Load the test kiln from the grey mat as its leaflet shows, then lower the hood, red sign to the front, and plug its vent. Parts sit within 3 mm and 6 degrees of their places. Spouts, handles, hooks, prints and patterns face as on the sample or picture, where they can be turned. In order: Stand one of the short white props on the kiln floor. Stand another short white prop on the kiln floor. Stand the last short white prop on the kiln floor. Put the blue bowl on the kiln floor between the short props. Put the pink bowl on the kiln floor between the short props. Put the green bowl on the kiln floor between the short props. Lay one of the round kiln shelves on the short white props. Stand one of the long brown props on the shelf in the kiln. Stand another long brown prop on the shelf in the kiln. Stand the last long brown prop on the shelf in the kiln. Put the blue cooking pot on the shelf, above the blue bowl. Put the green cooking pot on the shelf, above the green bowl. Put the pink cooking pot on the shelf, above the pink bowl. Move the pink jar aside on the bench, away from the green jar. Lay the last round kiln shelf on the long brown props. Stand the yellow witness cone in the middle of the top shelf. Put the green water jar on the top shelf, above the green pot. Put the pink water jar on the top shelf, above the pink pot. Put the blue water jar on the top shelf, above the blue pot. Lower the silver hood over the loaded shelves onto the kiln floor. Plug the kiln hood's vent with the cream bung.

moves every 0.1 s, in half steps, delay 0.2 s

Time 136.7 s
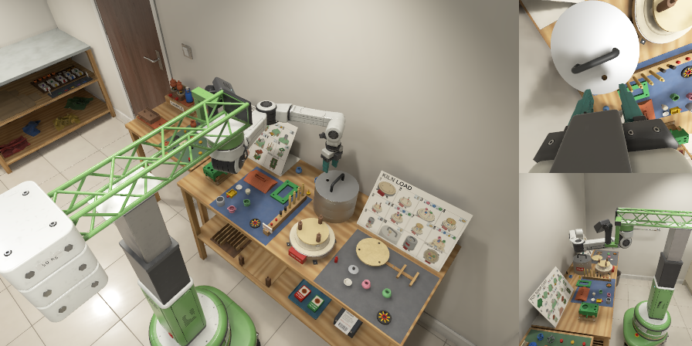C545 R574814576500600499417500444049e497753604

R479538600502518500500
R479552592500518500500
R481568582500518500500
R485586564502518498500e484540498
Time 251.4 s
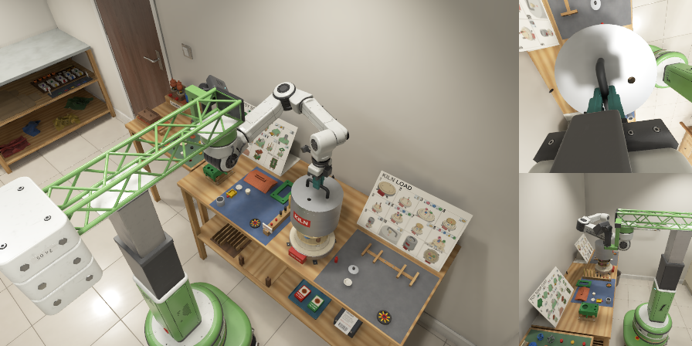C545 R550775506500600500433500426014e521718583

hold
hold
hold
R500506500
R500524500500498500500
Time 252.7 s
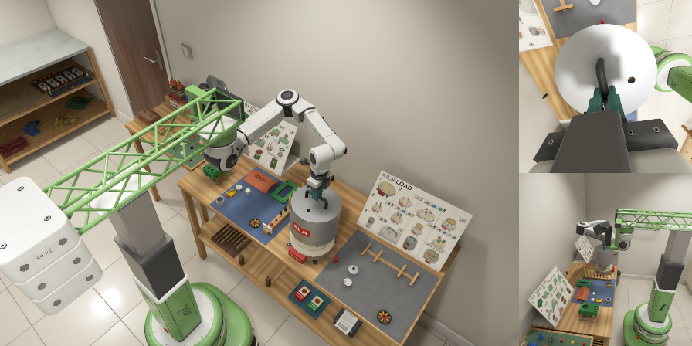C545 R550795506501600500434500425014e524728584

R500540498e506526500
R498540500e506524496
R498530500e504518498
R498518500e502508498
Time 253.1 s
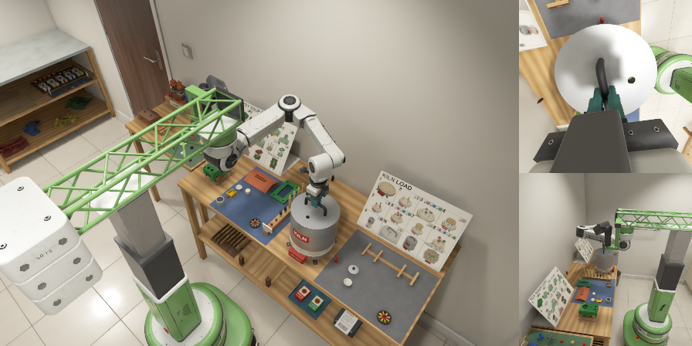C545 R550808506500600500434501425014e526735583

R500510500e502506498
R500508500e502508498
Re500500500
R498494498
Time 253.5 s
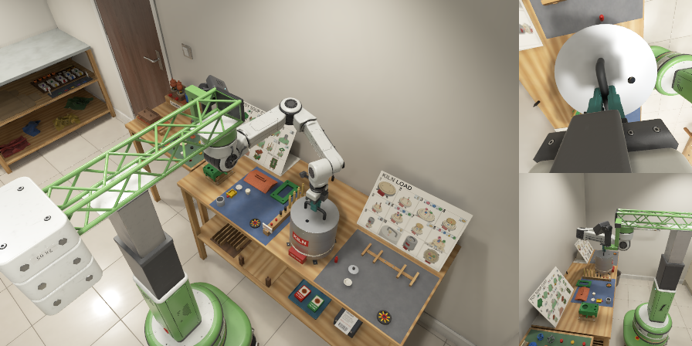C545 R550812506500600500434501425014e526738583

hold
hold
hold
R498502500500500500516
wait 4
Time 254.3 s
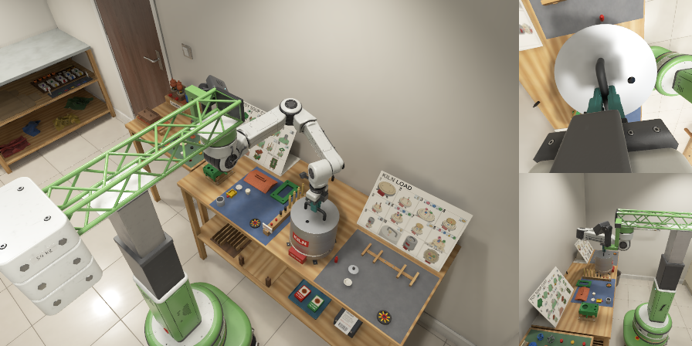C545 R550812506500600500434501425014e526738583

R500500500
hold
hold
hold
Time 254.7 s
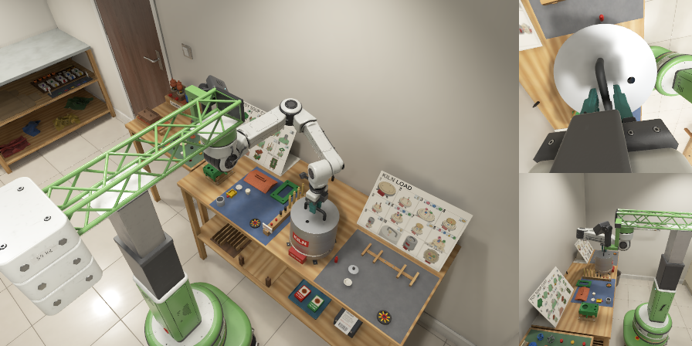C545 R550812506500600500434501425030e526738583

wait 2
Re498532506
Re496558510
Re496566504
Re496566500
Re496550500
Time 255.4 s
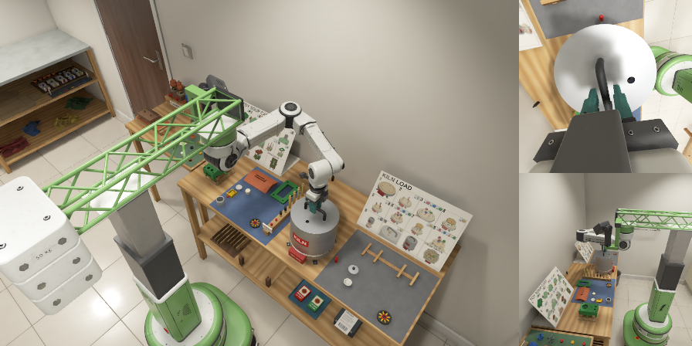C545 R550812506500600500434500425030e526748584

hold
hold
hold
R500496500
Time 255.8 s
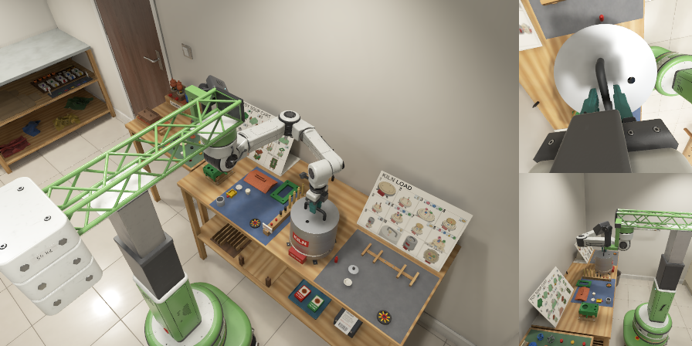C545 R550812506500600500434500425030e525754584

R500478500
R498460500500496500500
R498456504500484500500
R498460510500470500511
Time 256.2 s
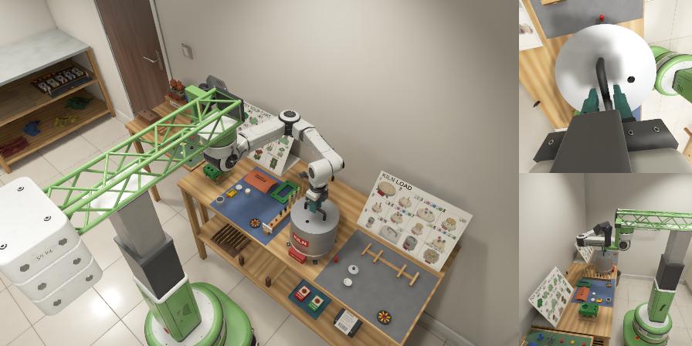C545 R550809506500600500434501425030e525752584

R494472522500464500500
R490482534500462500500
R486494550500462500500
R483506564500462500500e448502549
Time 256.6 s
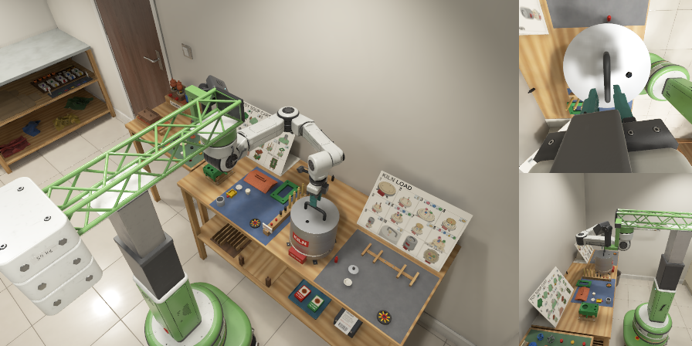C545 R549801510500600500455501411041e522749588

R479520576500462500500e433508557
R477530582500462500500e423516559
R477534580500462502500
R479532576500462502500
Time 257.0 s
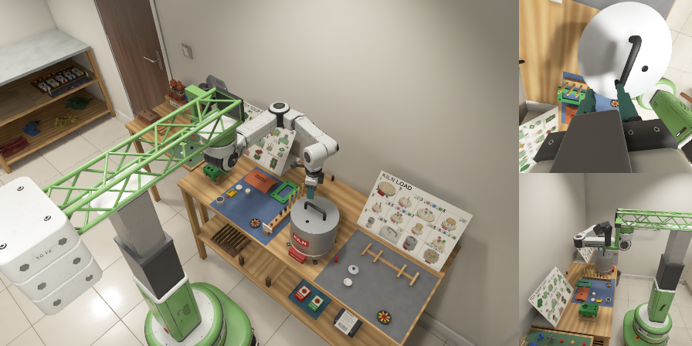C545 R545805526501600500482500402041e508751600

R479530574500462500500
R475532572500462500500
R473532568500460500500
R471532564500460500500e424514525
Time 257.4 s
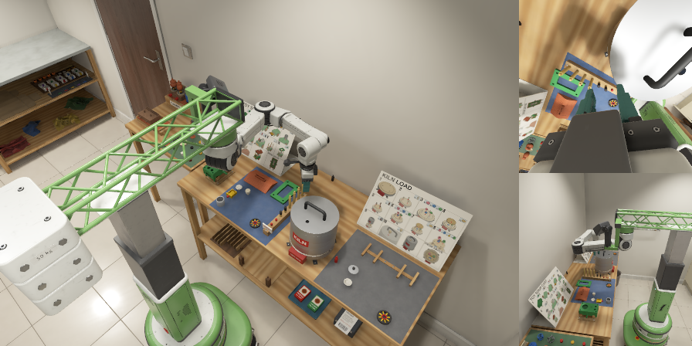C545 R541811540500600500508500400041e491757609

R467530562500462500500
R463530560500462500500
R461532556502462500500
R457532552502462500500
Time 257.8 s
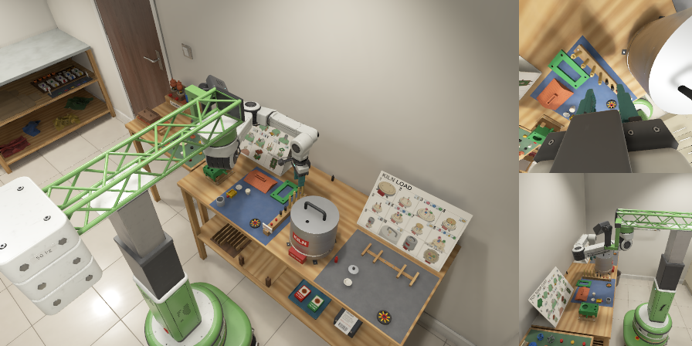C545 R533819556500600499540499408041e474761614

R454530548500462500500
R450530546500462500500e416514503
R446530541500462500500e418512497
R444530537500462502500e418516493
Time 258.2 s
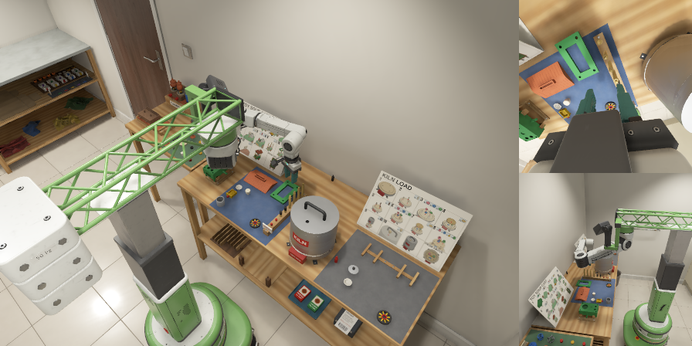C545 R525825566500600500562500421041e456765615

R440530533500462502500e416520487
R438532531500462500500e412514483
R432532527500462500500e408514477
R430530525500462500500
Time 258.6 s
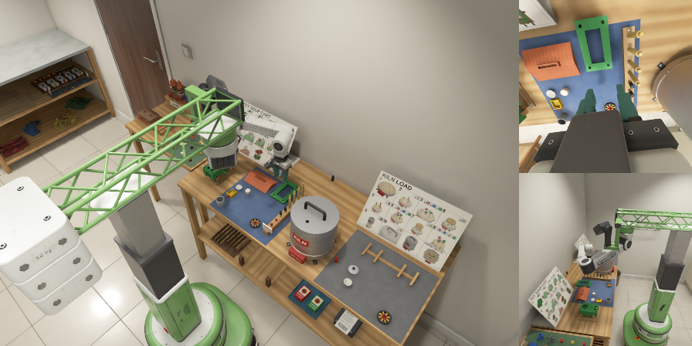C545 R512832574500600500581500442041e437769613

R428530523500462500500
R426532521500462500500
R422536523500462502500
R418540525500462502500e407504445
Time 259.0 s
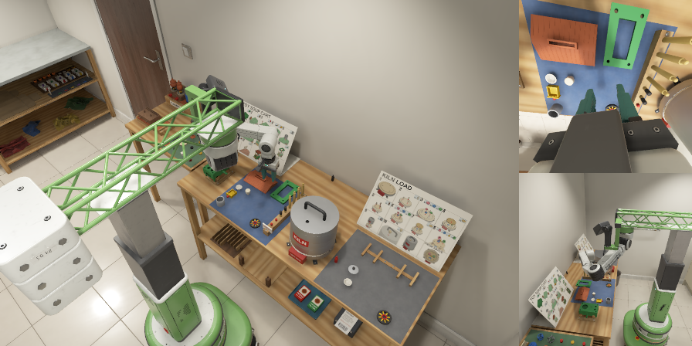C545 R497839580500600500595500468041e416772605

R422542523500462500500e413502441
R432544519500462500500
R446546515500460500500
R460548512500462500500
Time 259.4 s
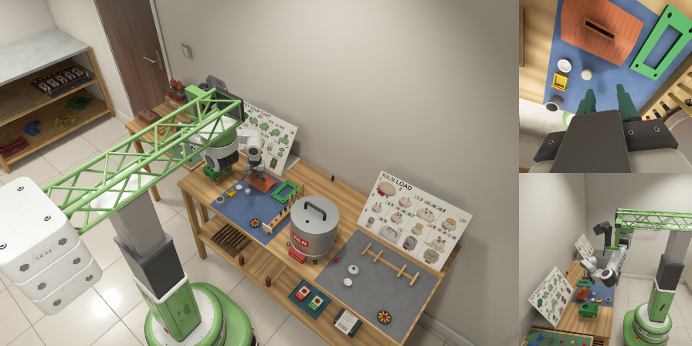C545 R480848585500600499600500496041e398774593

R474546508500464500500
R486542504500468502500
R494538502500480502500
R498534500502492500500
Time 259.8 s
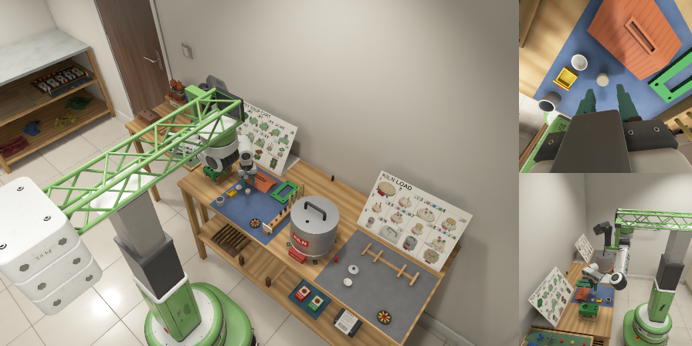C545 R472859587500600499597500524041e392781584

R500520500
R500506500500500500500
hold
hold
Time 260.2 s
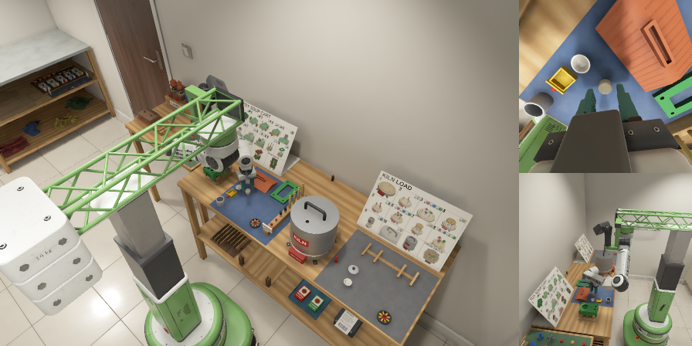C545 R472864587500600500595500530041e392784582

hold
R500512500
R500526500500498500500
R500532500
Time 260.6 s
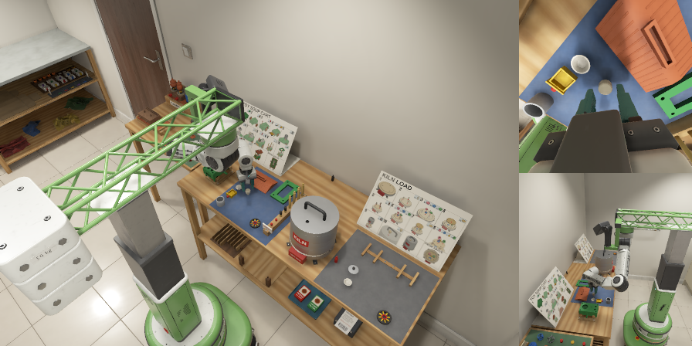C545 R472866587500600500595500530041e392784582

R498528500
R500518500
R500506500
hold
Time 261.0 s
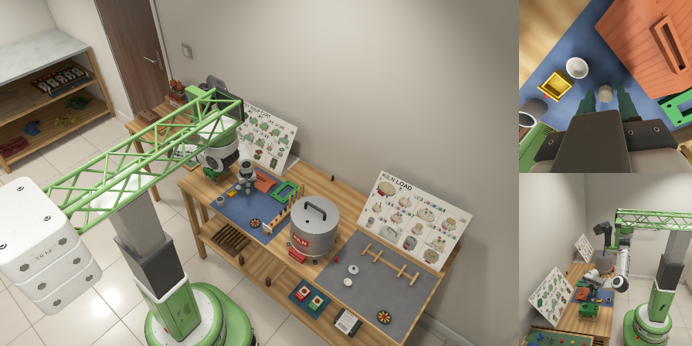C545 R472871587500600500595500531041e393787581

R498498500502500500480
hold
R500500500500500500500
hold
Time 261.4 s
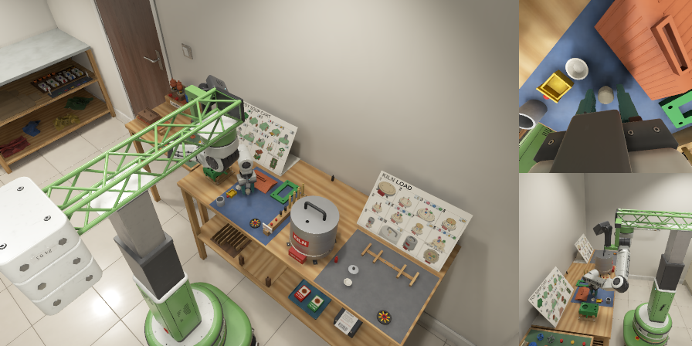C545 R471871587500600500595500531038e393787580

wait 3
R500498500500500500493
R500498500500500500504
hold
R500500498
hold
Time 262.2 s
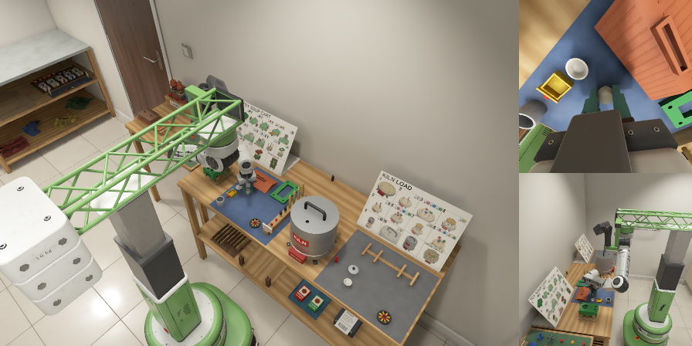C545 R472871587500600500595500531026e393787581

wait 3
R500478500500502500500e498484510
R502454500500506500500e496470516
R506428498500516500500e496458524
R512410494500524500500e502450532
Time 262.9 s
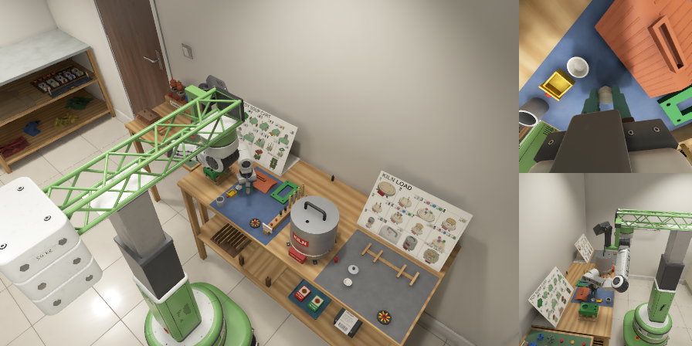C545 R472865587500600500596500528026e392784582

R528404486500528500500e518452544
R544408480500530500500e537460554
R560420473500532500500e561474563
R574430467498532500500e583486569
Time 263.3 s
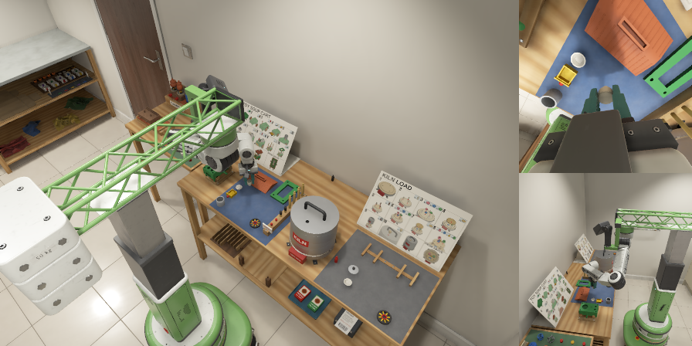C545 R479845584500600501600500507026e396774591

R584442463498528500500e603496569
R588452461500526500500e617500563
R590458459500528500500e625500555
R590460457500528500500e630496547
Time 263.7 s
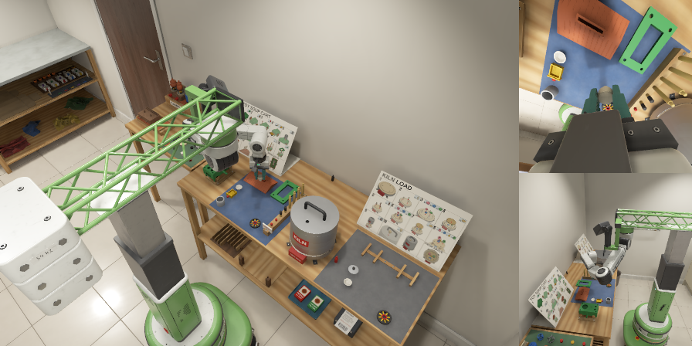C545 R495834577500600500599500488026e417772606

R588458453500526500500
R584456449500528498500
R579456441500528498500
R573456435500528500500e630480507
